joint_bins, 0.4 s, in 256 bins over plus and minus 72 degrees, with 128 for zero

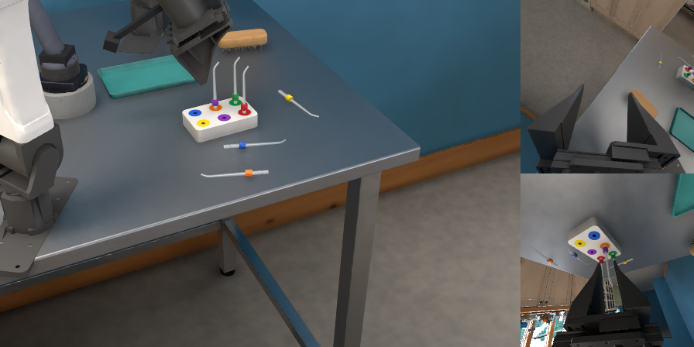R joints 63 1 113 45 111 44, 239 -18 86, 48 14 -87, -26 97 1, 22. L joints -55 -19 144 50 37 100, 302 359 122, 68 -42 -60, -49 -87 5, 75. Camera 480 -1009 644, -12 80 -60, 99 14 0

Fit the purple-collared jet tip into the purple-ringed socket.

124 132 131 120 127 124 74 128 128 128 128 128 128 255
